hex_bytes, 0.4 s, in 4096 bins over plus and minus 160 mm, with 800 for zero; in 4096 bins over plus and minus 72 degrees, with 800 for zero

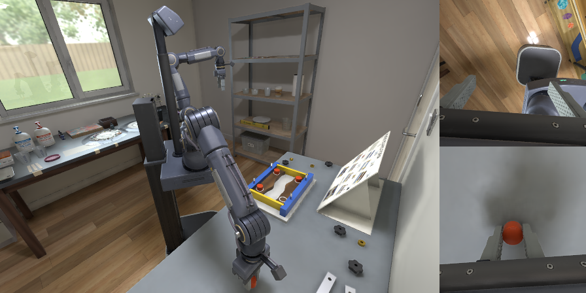R 55 621 349, 0 100 0, -72 0 -69, 28. L -5 238 1401, 0 100 0, 21 0 -98, 110. Base. Camera 653, -3 44 90, 100 6 0

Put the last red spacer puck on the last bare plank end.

75C5D43DD8008017F4FFD7FE7F9801800800800000800800800
